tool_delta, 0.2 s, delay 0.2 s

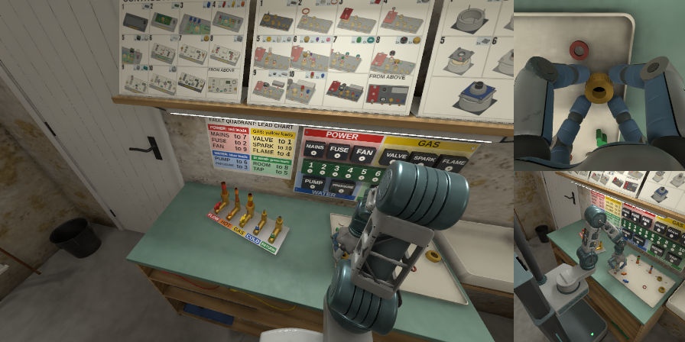R 347 712 373, 0 100 0, -53 0 85, 39, tips 0 -29 157, 29 0 157, 0 29 157, -29 0 158. Base. Camera 735, 0 61 79, 100 0 0

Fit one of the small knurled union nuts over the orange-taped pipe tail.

R500500500500500500488t500505500i494500500m500494500r509500500 B500500500
